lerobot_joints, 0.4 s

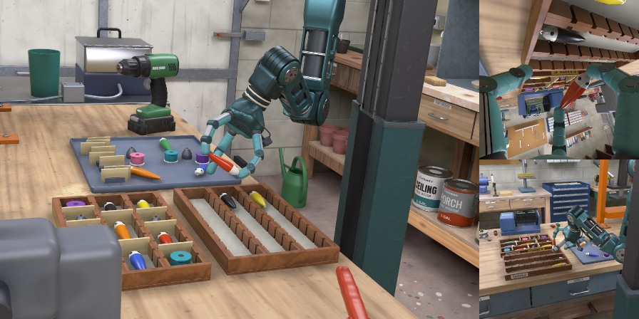R joints -56 -1 127 -30 -111 -42, 349 284 93, 46 55 -69, -21 83 52, 83, tips 0 -49 152, 44 25 153, -43 25 152. Torso joints 770. Base. Camera 538 1486 490, -18 -94 -30, -98 16 8
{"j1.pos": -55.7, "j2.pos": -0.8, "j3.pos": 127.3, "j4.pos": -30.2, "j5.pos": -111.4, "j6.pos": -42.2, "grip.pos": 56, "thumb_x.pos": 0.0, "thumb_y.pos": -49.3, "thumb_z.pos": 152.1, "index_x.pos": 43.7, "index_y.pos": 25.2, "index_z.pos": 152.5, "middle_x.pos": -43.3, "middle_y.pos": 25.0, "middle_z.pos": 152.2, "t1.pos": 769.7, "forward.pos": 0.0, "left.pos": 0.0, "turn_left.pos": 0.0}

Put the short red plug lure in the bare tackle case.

{"j1.pos": -71.3, "j2.pos": 6.9, "j3.pos": 117.5, "j4.pos": -48.9, "j5.pos": -108.2, "j6.pos": -67.7, "grip.pos": 46, "thumb_x.pos": 0.0, "thumb_y.pos": -49.5, "thumb_z.pos": 152.1, "index_x.pos": 38.7, "index_y.pos": 22.3, "index_z.pos": 152.3, "middle_x.pos": -38.7, "middle_y.pos": 22.2, "middle_z.pos": 151.6, "t1.pos": 769.7, "forward.pos": 0.0, "left.pos": 0.0, "turn_left.pos": 0.0}
